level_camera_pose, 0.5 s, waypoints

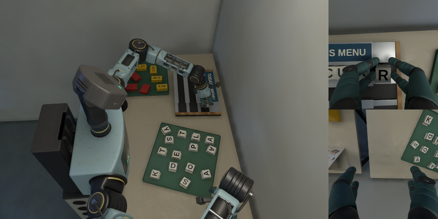R 183 860 245, 0 100 0, -8 0 100, 112, tips 19 -66 131, 19 66 131, -19 66 131, -19 -66 131. L 241 1098 883, 37 93 -1, -1 -1 -100, 18, tips 19 18 129, 19 -15 129, -19 -23 131, -19 24 131. Base. Camera 1162, 0 80 60, 100 0 0
R546715311500600500492500600112t500500500i500500500m500500500r500500500 L560774471537593499499499400018t500500500i500500500m500500500r500500500 B500500500

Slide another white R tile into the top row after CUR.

L561775471538593500502500400017m500509497r500491497
